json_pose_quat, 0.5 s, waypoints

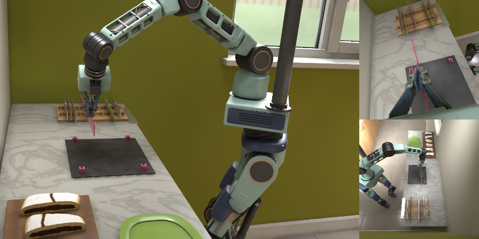R 534 329 128, 26 -45 -86, -87 -50 0, 2. Camera -32 1671 567, 18 -94 -30, -97 -21 8
{"arm": {"position": [0.534, 0.329, 0.128], "rotation": [0.133, 0.833, -0.484, 0.232], "gripper": 0.002}}

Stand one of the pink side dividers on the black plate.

{"arm": {"position": [0.518, 0.434, 0.094], "rotation": [0.127, 0.835, -0.482, 0.231], "gripper": 0.000}}
